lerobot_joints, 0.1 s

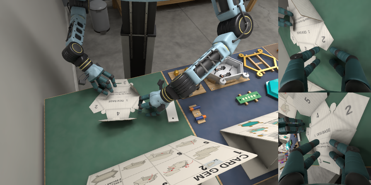R joints -29 12 -2 115 53 -63 98, 336 -114 30, 32 66 -68, -9 -69 -71, 24, tips 19 -20 131, 19 19 131, -19 20 131, -19 -20 131. L joints 34 35 -64 87 75 -54 -55, 433 51 24, 1 -57 -82, -1 82 -57, 23, tips 19 20 131, 19 -20 131, -19 -20 131, -19 20 131. Torso joints 851. Base. Camera 778 33 654, -57 -1 -82, -4 100 2
{"right_j1.pos": -28.7, "right_j2.pos": 11.9, "right_j3.pos": -2.2, "right_j4.pos": 115.3, "right_j5.pos": 52.7, "right_j6.pos": -63.4, "right_j7.pos": 97.9, "right_grip.pos": 21, "right_thumb_x.pos": 18.6, "right_thumb_y.pos": -20.4, "right_thumb_z.pos": 131.1, "right_index_x.pos": 18.6, "right_index_y.pos": 19.4, "right_index_z.pos": 130.9, "right_middle_x.pos": -18.6, "right_middle_y.pos": 19.8, "right_middle_z.pos": 131.0, "right_ring_x.pos": -18.6, "right_ring_y.pos": -20.1, "right_ring_z.pos": 131.0, "left_j1.pos": 34.1, "left_j2.pos": 35.0, "left_j3.pos": -63.8, "left_j4.pos": 87.2, "left_j5.pos": 75.2, "left_j6.pos": -54.4, "left_j7.pos": -54.9, "left_grip.pos": 21, "left_thumb_x.pos": 18.6, "left_thumb_y.pos": 19.8, "left_thumb_z.pos": 131.1, "left_index_x.pos": 18.6, "left_index_y.pos": -19.7, "left_index_z.pos": 131.2, "left_middle_x.pos": -18.6, "left_middle_y.pos": -19.9, "left_middle_z.pos": 131.3, "left_ring_x.pos": -18.6, "left_ring_y.pos": 19.9, "left_ring_z.pos": 131.0, "t1.pos": 851.2, "forward.pos": 0.0, "left.pos": 0.0, "turn_left.pos": 0.0}

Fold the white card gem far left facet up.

{"right_j1.pos": -28.2, "right_j2.pos": 11.8, "right_j3.pos": -2.3, "right_j4.pos": 114.2, "right_j5.pos": 52.7, "right_j6.pos": -63.2, "right_j7.pos": 97.4, "right_grip.pos": 38, "right_thumb_x.pos": 18.6, "right_thumb_y.pos": -20.1, "right_thumb_z.pos": 130.3, "right_index_x.pos": 18.6, "right_index_y.pos": 38.1, "right_index_z.pos": 133.7, "right_middle_x.pos": -18.6, "right_middle_y.pos": 35.7, "right_middle_z.pos": 134.0, "right_ring_x.pos": -18.6, "right_ring_y.pos": -19.8, "right_ring_z.pos": 131.4, "left_j1.pos": 34.1, "left_j2.pos": 34.4, "left_j3.pos": -64.1, "left_j4.pos": 87.2, "left_j5.pos": 74.5, "left_j6.pos": -54.3, "left_j7.pos": -54.1, "left_grip.pos": 22, "left_thumb_x.pos": 18.5, "left_thumb_y.pos": 21.3, "left_thumb_z.pos": 131.3, "left_index_x.pos": 18.6, "left_index_y.pos": -20.0, "left_index_z.pos": 131.3, "left_middle_x.pos": -18.6, "left_middle_y.pos": -20.1, "left_middle_z.pos": 131.4, "left_ring_x.pos": -18.6, "left_ring_y.pos": 21.1, "left_ring_z.pos": 131.1, "t1.pos": 850.5, "forward.pos": -0.1, "left.pos": 0.0, "turn_left.pos": 0.0}
